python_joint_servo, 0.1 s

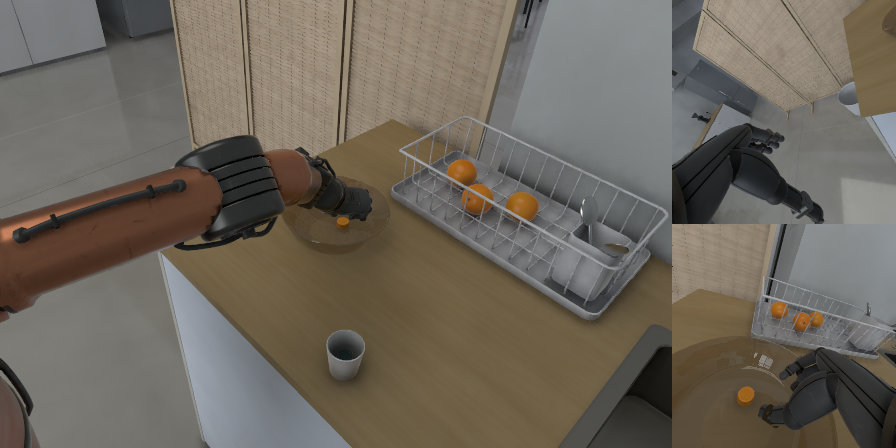R joints 57 67 34 65 -123 28 128, 580 -584 76, 46 12 -88, 25 -97 0, 25, tips 12 13 105, 12 65 105, 5 36 62, -8 34 55. L joints -51 29 -22 125 99 -25 -78, 430 -10 288, 0 0 -100, -100 0 0, 81, tips 13 10 103, 18 -89 104, 3 -89 105, -11 -90 102. Torso joints 256. Camera -236 -549 741, 76 -1 -65, 2 -100 5
right.servo_j([1.003, 1.165, 0.593, 1.132, -2.148, 0.485, 2.238])
right.gripper.move(0.025)
right.move_thumb(0.012, 0.013, 0.105)
right.move_index(0.012, 0.065, 0.105)
right.move_middle(0.005, 0.036, 0.062)
right.move_ring(-0.008, 0.034, 0.055)
left.servo_j([-0.896, 0.507, -0.375, 2.182, 1.734, -0.430, -1.358])
left.gripper.move(0.081)
left.move_thumb(0.013, 0.010, 0.103)
left.move_index(0.018, -0.089, 0.104)
left.move_middle(0.003, -0.089, 0.105)
left.move_ring(-0.011, -0.090, 0.102)
torso.move(0.256)

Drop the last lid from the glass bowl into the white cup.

right.servo_j([0.972, 1.235, 0.590, 1.031, -2.147, 0.467, 2.228])
right.move_thumb(0.013, 0.013, 0.105)
right.move_middle(0.005, 0.036, 0.063)
right.move_ring(-0.008, 0.034, 0.054)
left.servo_j([-0.896, 0.506, -0.375, 2.182, 1.735, -0.431, -1.358])
